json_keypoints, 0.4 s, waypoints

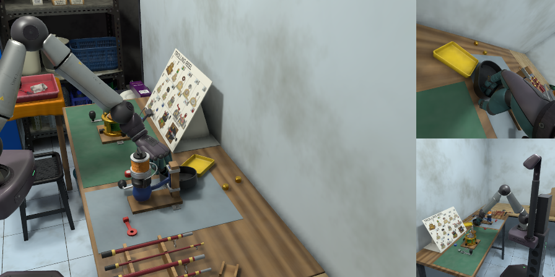R 562 121 22, 9 -6 -99, 85 -52 11, 16, tips 15 31 124, 24 62 125, 6 62 125, -10 40 66, -21 39 59. Base. Camera 639 -1053 794, 5 88 -48, 100 -5 3
{"arm": {"points": [550.3, 128.0, 141.3, 546.5, 130.1, 20.1, 576.7, 111.7, 24.0], "thumb": [15.1, 31.1, 124.3], "index": [24.2, 61.5, 125.5], "middle": [6.4, 61.6, 125.3], "ring": [-9.6, 39.9, 65.7], "little": [-21.3, 38.6, 59.1]}, "base": [0.0, 0.0, 0.000]}

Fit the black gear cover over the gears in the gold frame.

{"arm": {"points": [549.7, 128.9, 140.8, 552.4, 126.6, 20.3, 571.0, 115.1, 23.0], "thumb": [14.8, 37.3, 124.3], "index": [23.7, 53.0, 125.5], "middle": [6.5, 53.5, 125.3], "ring": [-9.7, 39.8, 65.7], "little": [-21.0, 38.6, 59.1]}}
